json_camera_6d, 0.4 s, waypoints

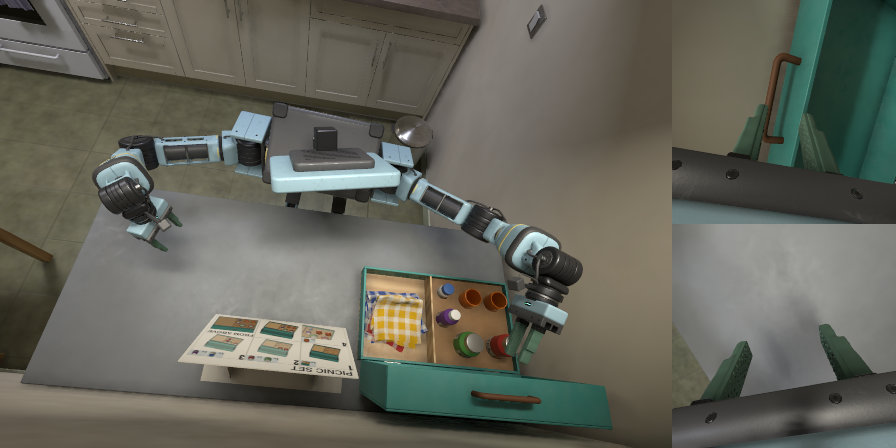R -482 34 947, 10 48 87, -30 85 -44, 72. L 392 280 703, -44 90 -5, -8 1 100, 34. Base. Camera 1111, 13 -43 -90
{"right": {"position": [-0.482, 0.034, 0.947], "rotation": [0.949, 0.217, -0.229, -0.299, 0.848, -0.437], "gripper": 0.072}, "left": {"position": [0.392, 0.280, 0.703], "rotation": [-0.896, -0.439, -0.067, -0.081, 0.013, 0.997], "gripper": 0.034}, "base": [0.000, 0.000, 0.000]}

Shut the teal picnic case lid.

{"right": {"position": [-0.482, 0.034, 0.947], "rotation": [0.949, 0.217, -0.229, -0.299, 0.848, -0.437], "gripper": 0.072}, "left": {"position": [0.407, 0.292, 0.691], "rotation": [-0.890, -0.454, -0.051, -0.082, 0.048, 0.996], "gripper": 0.034}, "base": [-0.001, 0.000, 0.000]}
